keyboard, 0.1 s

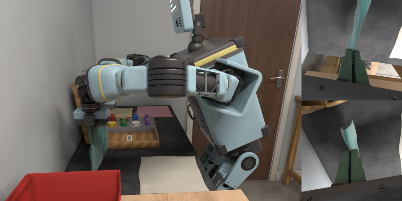R -206 356 858, -1 100 1, 100 1 2, 2. L -204 358 699, 0 100 0, 100 0 2, 2. Base. Camera 1332, 0 28 96, 100 0 0

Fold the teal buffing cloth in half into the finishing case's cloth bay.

R> x1
